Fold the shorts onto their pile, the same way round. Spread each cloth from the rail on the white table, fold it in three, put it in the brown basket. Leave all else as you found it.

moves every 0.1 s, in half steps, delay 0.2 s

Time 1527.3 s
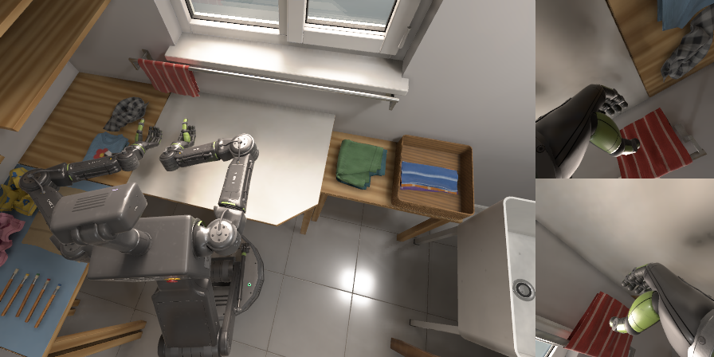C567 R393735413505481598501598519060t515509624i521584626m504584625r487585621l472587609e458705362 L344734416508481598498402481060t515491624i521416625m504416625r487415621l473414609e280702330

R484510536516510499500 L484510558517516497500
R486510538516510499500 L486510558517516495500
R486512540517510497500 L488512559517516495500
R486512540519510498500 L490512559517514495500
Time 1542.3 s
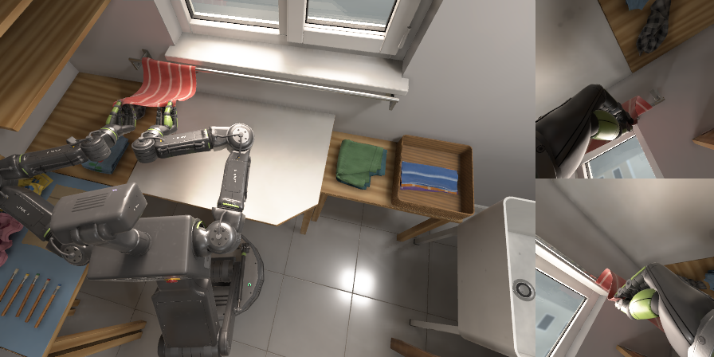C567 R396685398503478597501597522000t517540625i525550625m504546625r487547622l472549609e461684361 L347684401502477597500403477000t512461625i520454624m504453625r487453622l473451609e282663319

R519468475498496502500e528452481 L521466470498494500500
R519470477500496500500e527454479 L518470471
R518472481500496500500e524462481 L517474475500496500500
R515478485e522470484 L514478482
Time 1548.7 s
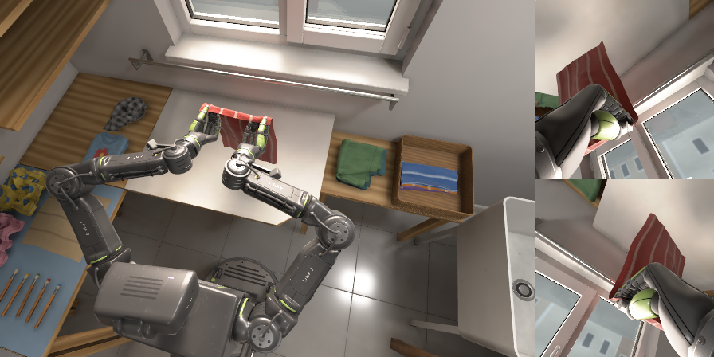C567 R481672368524481595504598519000t517541625i525550625m504546625r487547622l472549609e527672284 L433670383524480595495402481000t512461625i520454624m504453625r487453622l473451609e352655313

R525496550 L523496548498500500500
R525496550498500500500 L525496550e541504512
R525496548 L527498550498500500500
R527496548498500502500 L525496550
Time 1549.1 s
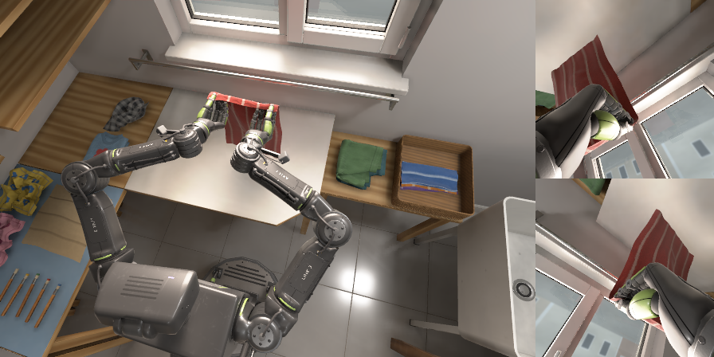C567 R487671380524481595505598518000t517541625i525550625m504546625r487547622l472549609e526673286 L439670394523482596495402482000t512461625i520454624m504453625r487453622l473451609e360657317

R525498548 L523496548498500500500
R521498548498498500500 L521498546
R517502547496498500500 L517502547496502502500
R514508545496500500500 L513510547
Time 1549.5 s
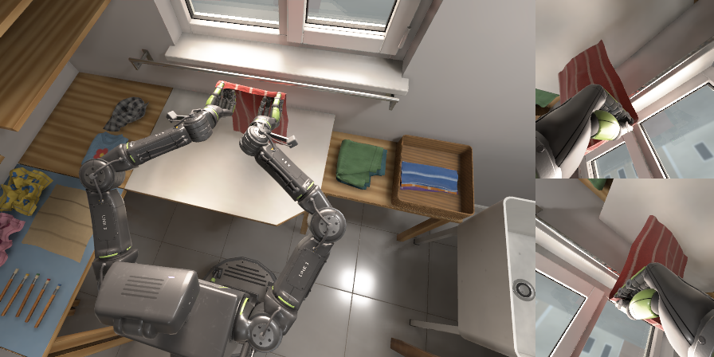C567 R493671393523484596504599516000t517541625i525550625m504546625r487547622l472549609e521675289 L445670407523483596496401484000t512461625i520454624m504453625r487453622l473451609e372660320

R510524543496500500500 L510524545496500500500
R510538539494500501500 L510536539494500501500
R507544525492500503500 L506542523492500503500
R501542506492500503500 L501542506492500503500
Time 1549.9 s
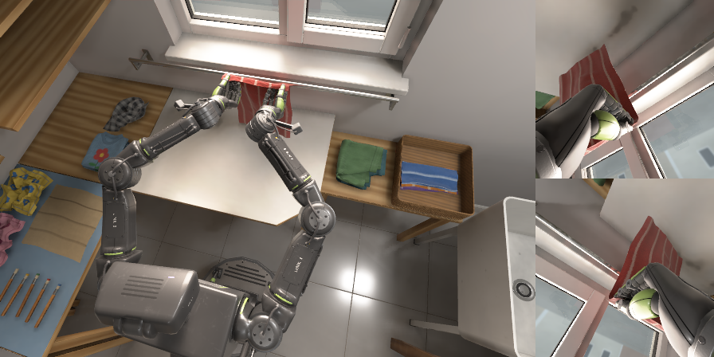C567 R496676402523487596503599513000t517541625i525550625m504546625r487547622l472549609e517677292 L447674417523487596497401487000t512461625i520454624m504453625r487453622l473451609e378664323

R497544488490500503500 L497544488492500503500
R496544476490500501500 L492546477490500501500e488506503
R493548471488500501500e517510492 L491548471488500501500
R491550467488500503500e519512492 L491548467488500503500
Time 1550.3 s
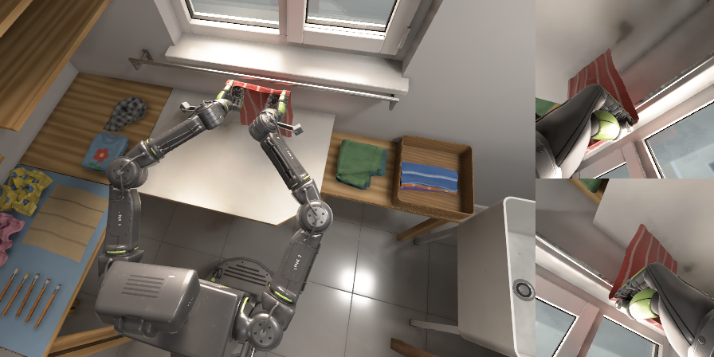C567 R496688403524495597501600505000t517541625i525550625m504546625r487547622l472549609e517682294 L448686417524495597499400495000t512461625i520454624m504453625r487453622l473451609e379668324

R491546467488500503500 L490548465488500503500
R493546467488500503500 L490546465488500503500
R492540465490500503500 L490542465488500503500
R490538465490500503500 L492538463488500503500
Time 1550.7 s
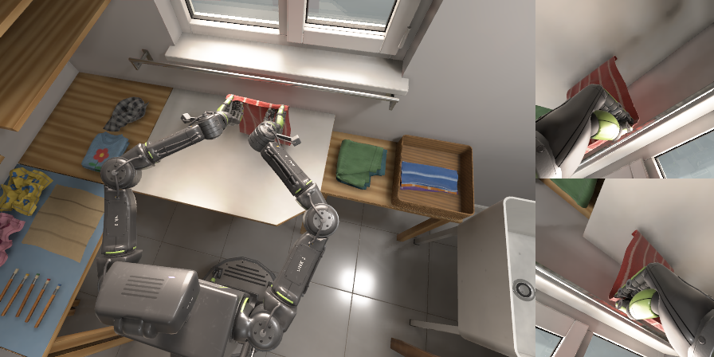C567 R494699396523504597499600496000t517541625i525550625m504546625r487547622l472549609e521684292 L446698410524504597501400504000t512461625i520454624m504453625r487453622l473451609e374669325

R490538463488500503500 L490538461490500501500
R490538461488500503500 L490538461490500501500
R490536459490500503500 L488536461490498503500
R490536459490500503500 L490534459490500503500
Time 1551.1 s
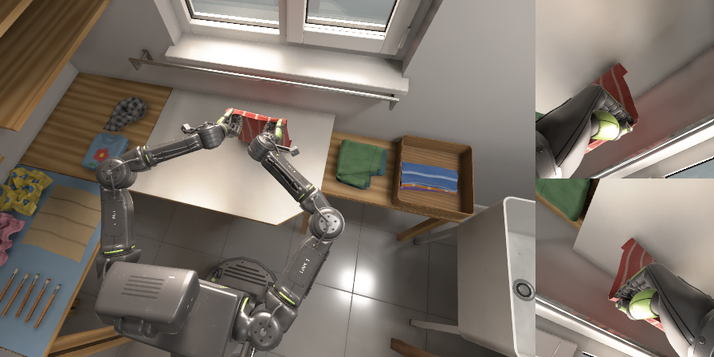C567 R492708388523512596497599488000t517541625i525550626m504546625r487547622l472549609e525687290 L444707402524512596503401511000t512461625i520454624m504453625r487453622l473451609e370670325

R490536459490502503500 L490534457488500503500
R490534459490500501500 L490534455488500503500
R488534455488500501500 L490534455490500501500e488500499
R490534455488500503500 L488532455490500501500
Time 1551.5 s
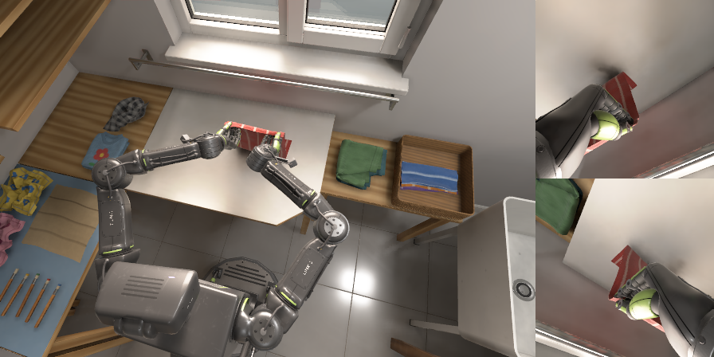C567 R490717379523520595496598481000t517541624i525550626m504546625r487547622l472549609e529690288 L442715393523520595505402519000t512461625i520454624m504453625r487453622l473451609e366671325

R490534457490500503500 L488532455490500503500
R490534455490500503500 L490534455488500503500
R488532457490500503500 L490532457488500503500
R488532457490500503500 L490534455490500503500
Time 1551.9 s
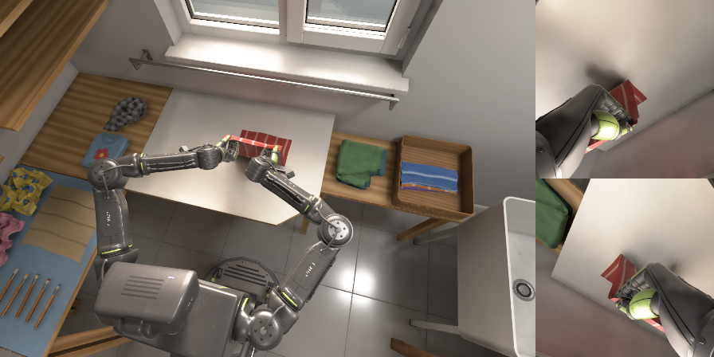C567 R488724370523527594494596474000t517541624i525550626m504546625r487547622l472549609e531692287 L440723384523526594506404526000t512461625i520454624m504453625r487453622l473451609e364671325

R490534457488500503500 L490534455490500503500
R490534457488500503500e506508495 L490534457488500503500
R490534457488500503500e506506495 L488534457486498503500
R490534457486500503500 L488532457486498503500
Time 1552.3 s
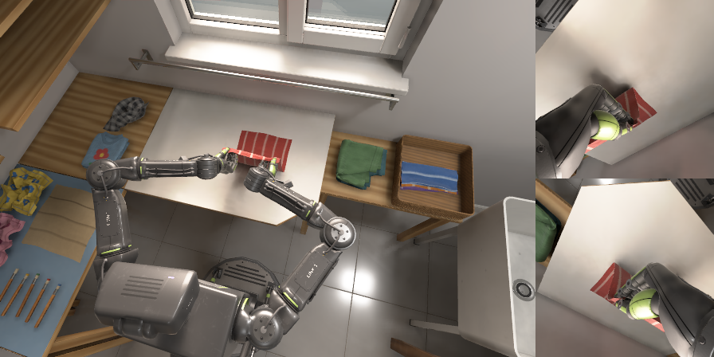C567 R485733359522536591491593466000t517541624i525550626m504546625r487547622l472549609e534695285 L437732374522535591509406534000t512461625i520454624m504453625r487453622l473451609e361674325

R490534457486500503500 L490532457488500501500
R488532457488500503500 L490534457488500503500
R488532457488500501500 L490532457486500503500
R490532457486502501500 L490530457486500503500e498506500
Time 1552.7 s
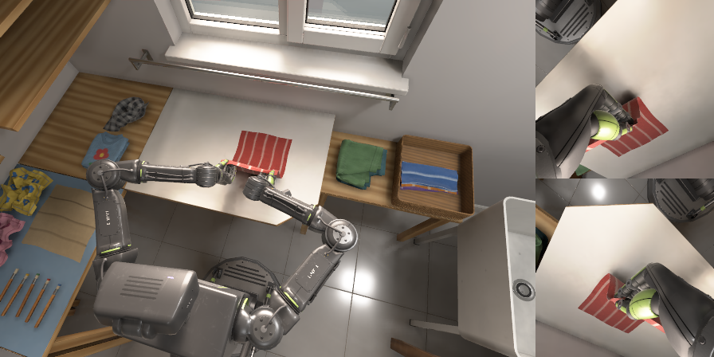C567 R483741350521545587489590457000t517541624i525550626m504546625r487547622l472549609e535698284 L435740364521544587510410543000t512461625i520454624m504453625r487453622l473451609e360676326

R490532459486500503500 L488532457488500503500e498506500
R490532457486500503500 L490532455488500503500
R490532455486500503500 L490532455486500503500
R488532457488500503500 L488532457486500503500
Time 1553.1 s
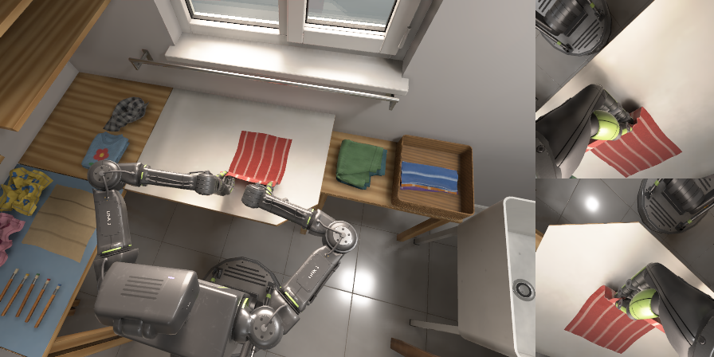C567 R480749340520554582487584448000t517541624i525550626m504546625r487547622l472549609e536702283 L432748355520553582513415551000t512461625i520454624m504453625r487453622l473451609e360678326

R488532457488500503500 L488530457486500503500
R490532457486500503500 L490530457486500503500
R490530459488500503500 L490530459488500503500
R492526465490500503500 L490526463490500503500
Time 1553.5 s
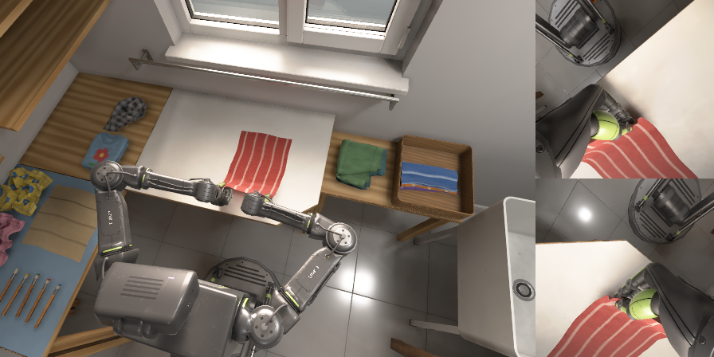C567 R478757331519562577486579440000t517541624i525550626m504546625r487547622l472549609e536705282 L430755345519562576515421560000t512461625i520454624m504453625r487453622l473451609e359681327

R493518473492500503500 L493518471492500501500
R494512478494500501500 L496512480494500501500
R497506488496500500500 L497506488
hold
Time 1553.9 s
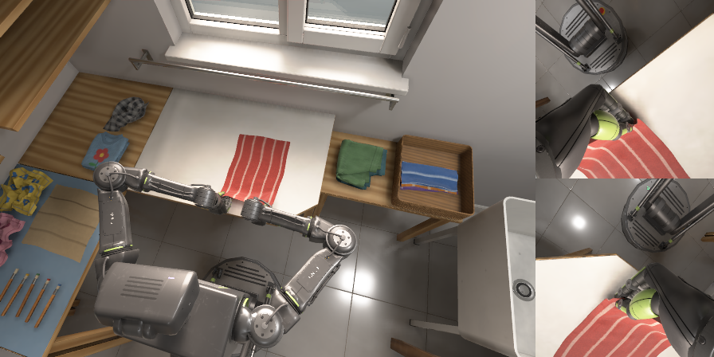C567 R477762325518566573484575436000t517541624i525550626m504546625r487547622l472549609e537708281 L429760339518566573516425565000t512461625i520454624m504453625r487453622l473451609e359683328

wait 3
R498498498
R498498500 L498498500
R498498500
hold
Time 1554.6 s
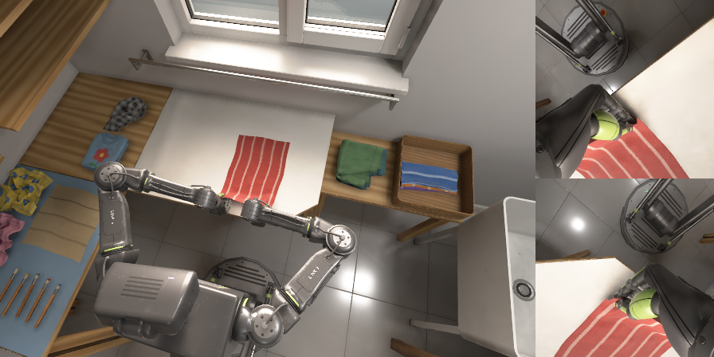C567 R476762324517567572484574435000t517541624i525550626m504546625r487547622l472549609e536708281 L428761338518567572516425565000t512461625i520454624m504453625r487453622l473451609e359684328

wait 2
Rt500519492i495490496m500497498r500502500l500502500 Lt505477491i500508497m501504498r500498500l499498500
R500498496t499505497i497500499m500507500r500509501l499508501 L500496496t504492496i501493502m500493500r500491501l499495500
Rt499489499i498513500m500519500r500519501l499519501 Lt503508499i500482502m500483501r499481501l499484501
Rt500483500i499518500m500517500r500520500l500520500 Lt502515499i500479502m500480501r500484500l500482500
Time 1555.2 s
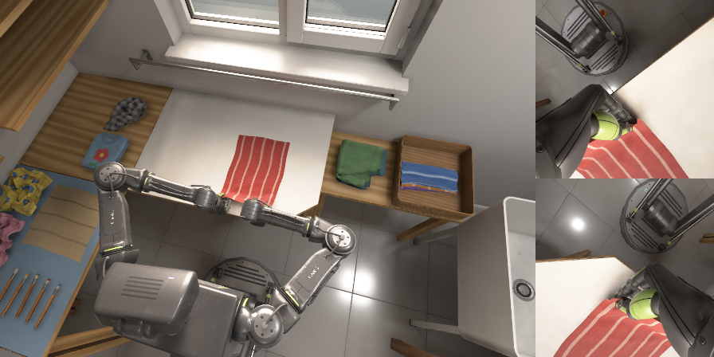C567 R476762324517567572484574435000t516541624i523551626m504547625r487548622l472550609e536708281 L428761339518567572516425565000t513461625i522454624m504452625r487452622l472450609e359684328

Rt500481501i498520500m500516500l501513499 Lt502519500i499478500m500483500r500485500
R498496496t500490501i499510500l501507499 L500496498t500510500i500490499m500492500r501493499l501493499
R497496494i500502499 L499496494i499498499m500498500l501495500
R497496492t500501500 L499496492
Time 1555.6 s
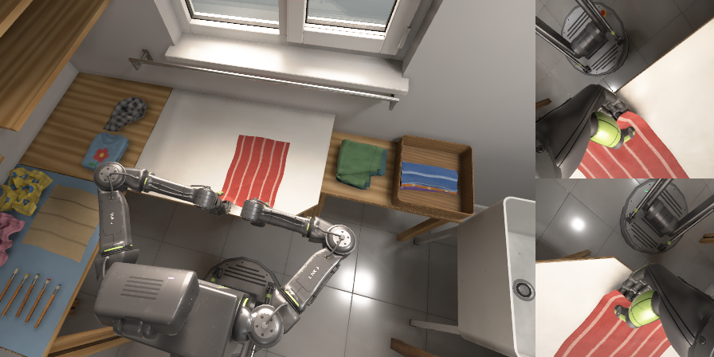C567 R476762324517567572484574435024t515527624i521567626m504565625r487568622l472569610e536708281 L428761338518567572516425565025t515473624i522433626m504433626r487434622l472433610e359684328

R497496488t500501500i500499500e504490500 L497496488l500498500
R497496486e502492500 L497496486t500499500e502490498
R496496482 L494496482
R496496478 L494496478
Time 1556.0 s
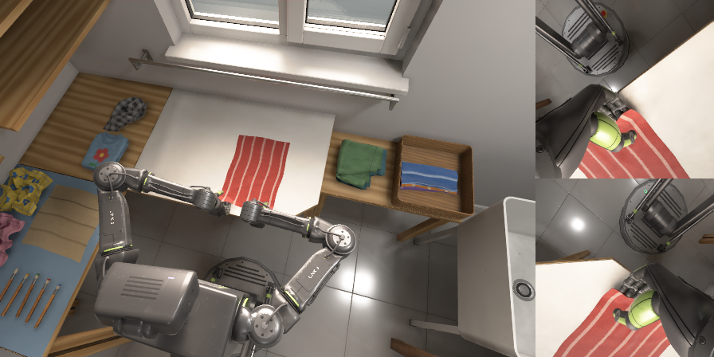C567 R476762322517567572484574435030t515524624i521569625m504570625r487569622l472572609e537707282 L428760337518567572516425565031t515476624i521431625m504431626r488431621l473428609e359682327

R494496478 L494496478
R494498478 L496496478
R494500477502500500500 L496498476
R494500477504500500500 L493498475502500500500
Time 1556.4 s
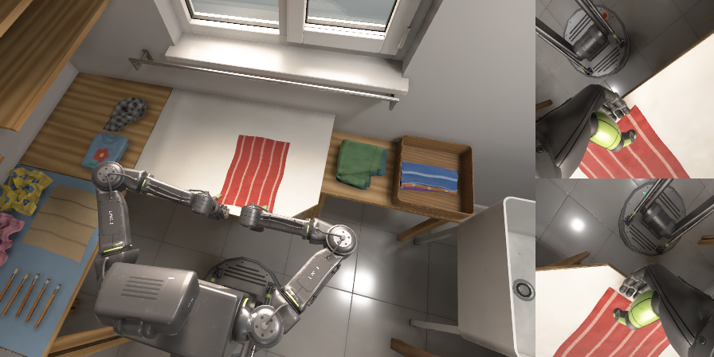C567 R475761318517567572484574435030t515524624i521569626m504570625r487569622l472572609e537707281 L427760333518567572516425565030t515476624i521431625m504431626r488431621l472428609e359682327

R494498477504500498500 L494498477504500498500
R496496478504500498500 L496498480506500497500
R496496484 L496496484
R497496488 L497496486
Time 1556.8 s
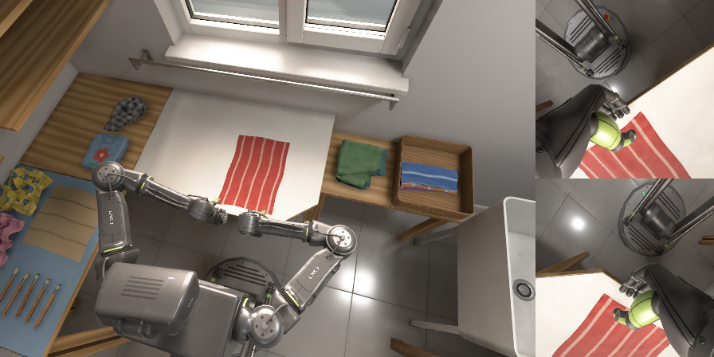C567 R474761314518565574485576437030t515524624i521569626m504570625r487569622l472572609e537708281 L426760328518565573515424563030t515476624i521431625m504431626r488431621l472428609e359682327

R497498492
hold
R500498498
hold
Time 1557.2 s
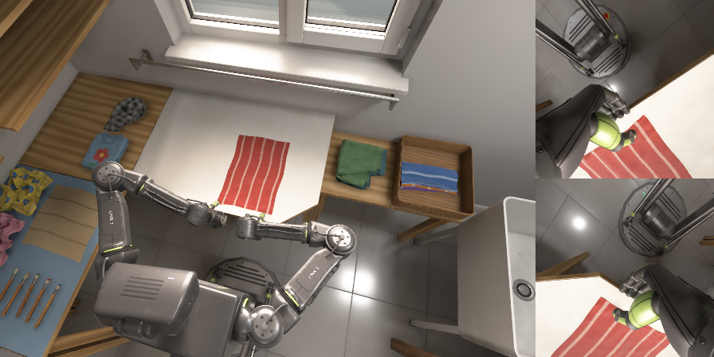C567 R473761312518564574485577438030t515524624i521569626m504570625r487569622l472572609e536708281 L425759326519564575515423562030t515476624i521431625m504431626r488431621l472428609e359681327

Rt500494500i500506500m500506500r500506500l500506500 Lt500506500i500494500m500494500r500493500l500494500
R500496496t500482500i500518500m500518500r500517500l500517500 L500498496t500518500i500482500m500482500r500485501l500483500
R499496494502502500500t500476500i500524500m500521501r501519501l500522497 L499498494t500524500i500476500m500476500r500477500l500478497
R499498492m500518500r501517500l500516497 L497500492t500519500l500484497
R499502492r500511499 L497502492r500489499
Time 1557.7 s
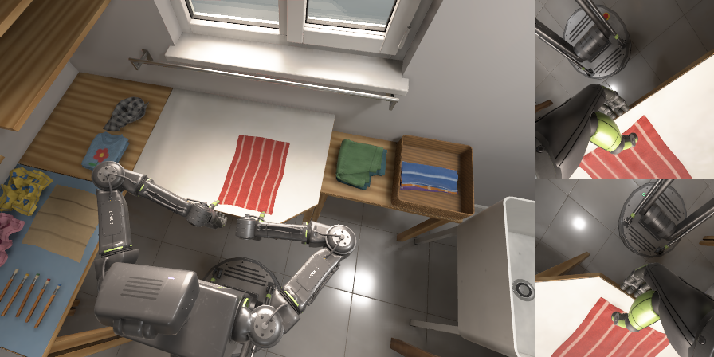C567 R473760311519564575485577438061t515509625i521586626m504585626r487584622l472588609e536708281 L425759325518564574515423562061t515490624i521415626m504415626r488416622l472412609e359681327

R500504496 L500506496
R500508500 L500508498
R502508500 L500508500502500500500
R502508500502500500500 L500508500
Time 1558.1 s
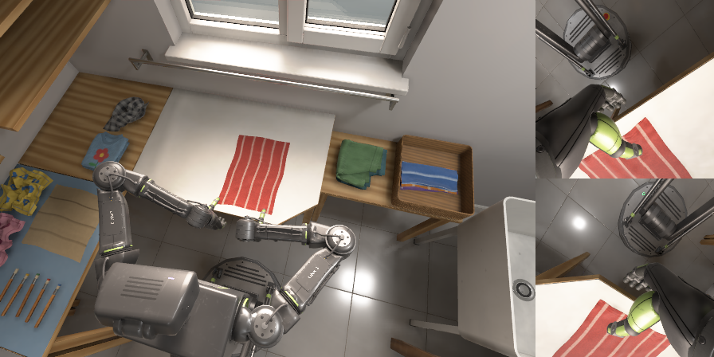C567 R473762311519564575485577438080t515499624i521594626m504594625r487595621l472596607e536709281 L425761325518564575515423562080t515501624i521406626m504406626r488405621l472404607e360682327

R502508500 L500508498
R502508500 L500506500
R500506500 L500506500502500500500
R500506500 L500508500
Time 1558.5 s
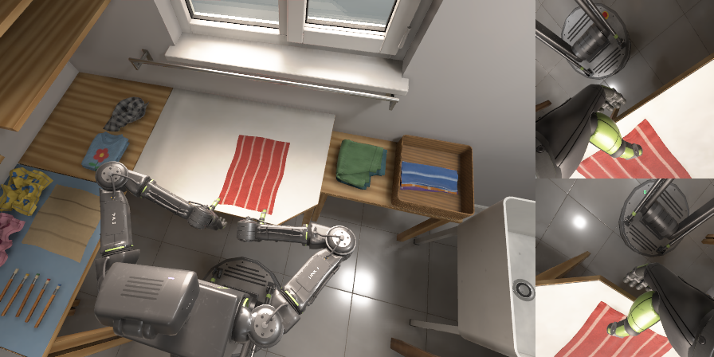C567 R474764311519563575485578439080t515499624i521594626m504594625r487595621l472596607e537710281 L425763325518563575515423562080t515501624i521406626m504406626r488405621l472405607e360684328

R502508500502500500500 L500508502
R502508502 L500508504
R502508504 L500508502
R502508504 L500508502
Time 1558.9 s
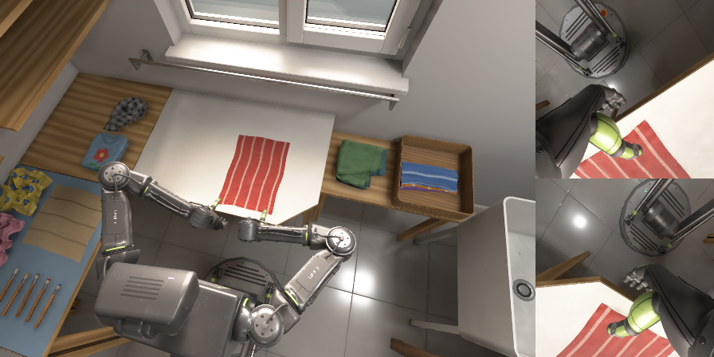C567 R474766311519563576485578439080t515499624i521594626m504594625r487595621l472596607e537711280 L425765326518563576515422561080t515501624i521406626m504406626r488405621l472405607e361685328

R502508502 L502508502502500500500
R500510500502500500500 L502510500
R500512498 L500512498
R500512498 L498512498
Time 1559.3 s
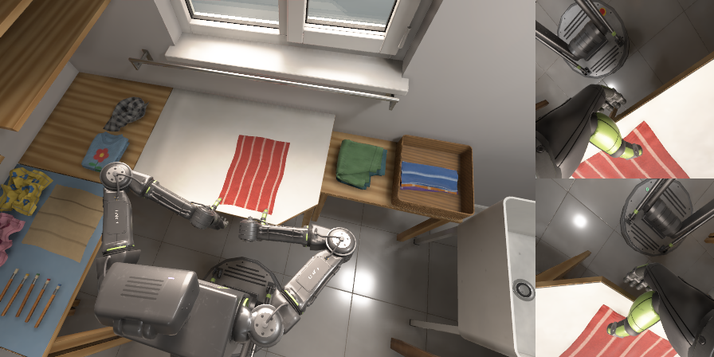C567 R475768312519562576485578440080t515499624i521594626m504594625r487595621l472596607e537712280 L426767327518562576515422560080t515501624i521406626m504406626r488405621l472405607e362687329

R502512500 L500512500
R502512500 L500512502502500500500
R503510506 L501512506
R503508514502500500500 L501510510
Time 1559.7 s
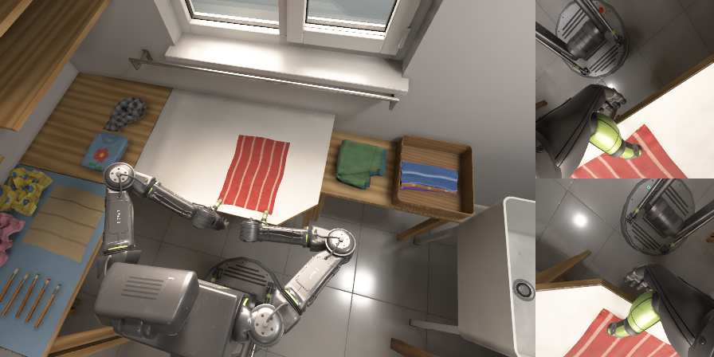C567 R475771312519562576485578440080t515499624i521594626m504594625r487595621l472596607e537714279 L426770327518562576515422560080t515501624i521406626m504406626r488405621l472405607e362688329

R504506516 L503506512
R504502516 L503502514
R504502516 L503504514
R503504514 L501506512
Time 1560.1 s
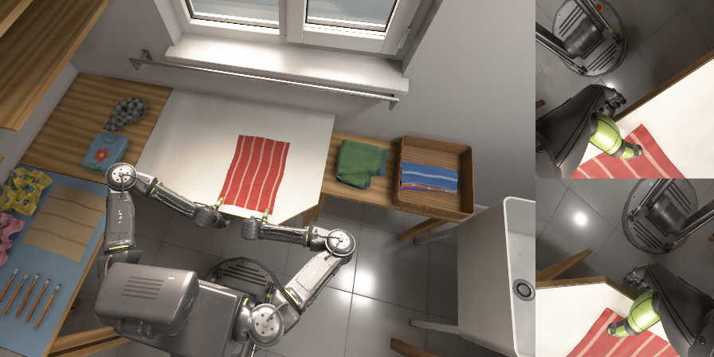C567 R476773316519561577485579440080t515499624i521594626m504594625r487595621l472596607e538714279 L427772330518562577515421560080t515501624i521406626m504406626r488405621l472405607e363690329

R503506510 L501506506
R500506504 L500504504
R500508500 L500508500
R500510500 L500510498
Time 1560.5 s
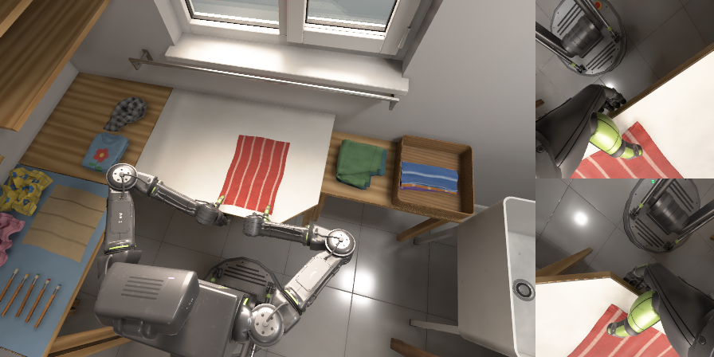C567 R476775318519562577485579440080t515499624i521594626m504594625r487595621l472596607e537715279 L427774332518562577515421560080t515501624i521406626m504406626r488405621l472405607e363691329

R500508500 L500508498
R500504498
L500500498
hold
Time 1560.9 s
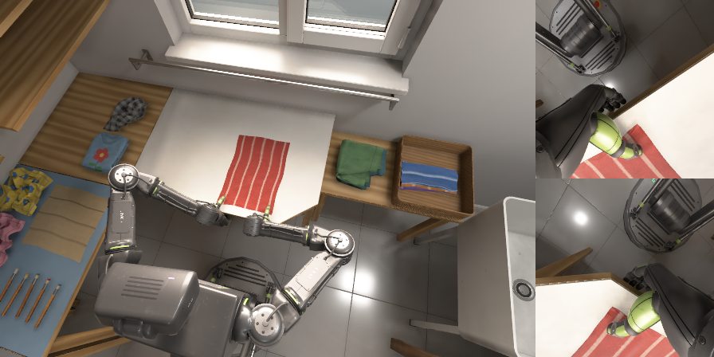C567 R477777319519561577485579441080t515499624i521594626m504594625r487595621l472596607e537716279 L427776332518562577515421560080t515501624i521406626m504406626r488405621l472405607e363693330

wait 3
R498500498
L500500498
R500502498
hold
R500502500
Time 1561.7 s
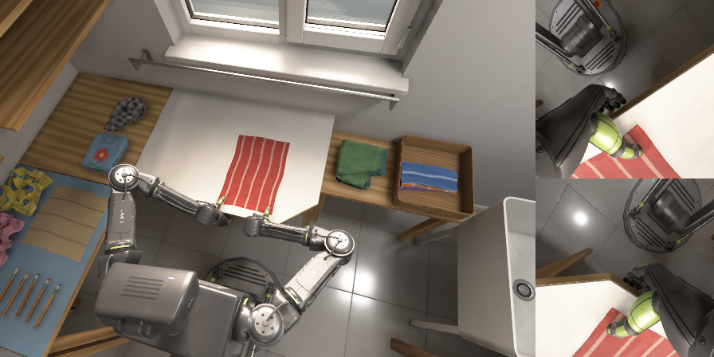C567 R476777318519561577485579441080t515499624i521594626m504594625r487595621l472596607e537716279 L427776332518562577515421560080t515501624i521406626m504406626r488405621l472405607e363693330

L500500500
R500500498 L498500498
R497498492t500503501 L497500494t500498501
R497500486t500504501 L497500488
